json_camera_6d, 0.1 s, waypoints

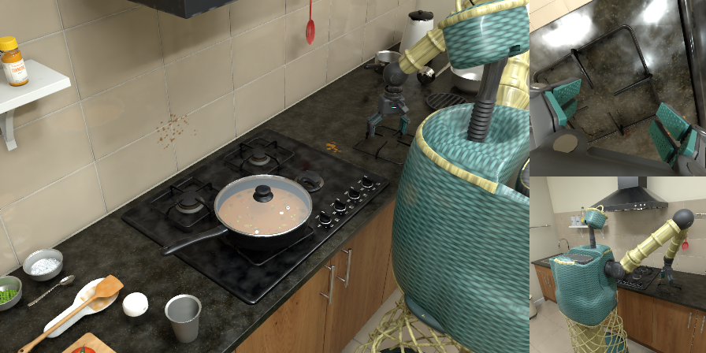R 448 -162 1979, -1 82 57, -99 9 -15, 112. Base. Camera 1098, -1 -81 -58
{"arm": {"position": [0.448, -0.162, 1.979], "rotation": [0.170, 0.566, -0.806, -0.985, 0.087, -0.146], "gripper": 0.112}, "base": [0.000, 0.000, 0.000]}

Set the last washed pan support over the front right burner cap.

{"arm": {"position": [0.462, -0.169, 1.987], "rotation": [0.134, 0.578, -0.805, -0.991, 0.080, -0.108], "gripper": 0.112}, "base": [0.000, 0.000, -0.001]}
